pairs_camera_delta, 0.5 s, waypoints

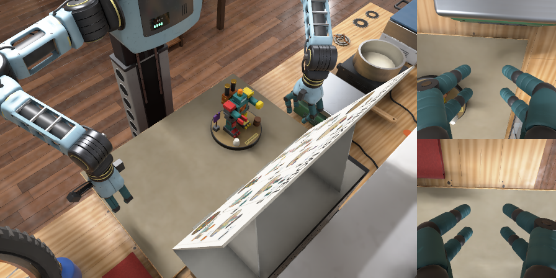R -247 150 871, -1 57 82, -70 -59 40, 41, tips 18 -28 131, 19 29 131, -19 28 131, -19 -29 131. L 294 -87 1065, -2 58 81, 71 58 -40, 40, tips 19 28 131, 19 -28 131, -19 -28 131, -19 28 131. Base. Camera 1796, 2 -58 -81

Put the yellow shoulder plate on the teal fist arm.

R: position x=-10 y=+12 z=+2 rotation rx=-0.6 ry=-0.3 rz=+0.2 grip=+1 thumb thumb_x=+0 thumb_y=-1 thumb_z=+0 index index_x=+0 index_y=+0 index_z=+0 middle middle_x=+0 middle_y=-1 middle_z=+0 ring ring_x=+0 ring_y=+0 ring_z=+0 | L: position x=+0 y=+0 z=+0 grip=+1 index index_x=+0 index_y=+0 index_z=+0 middle middle_x=+0 middle_y=+0 middle_z=+0 ring ring_x=+0 ring_y=-1 ring_z=-1 | base forward=+0 left=+0 turn_left=+0.0
